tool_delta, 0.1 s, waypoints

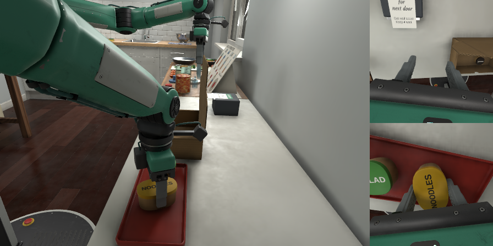R -49 349 396, 0 100 0, 34 0 -94, 57. L 69 139 939, 2 99 -11, -18 -10 -98, 60. Base. Camera 383, 2 41 91, 100 -4 0

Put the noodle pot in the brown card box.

R500500501501500500498 L500500500 B500499500
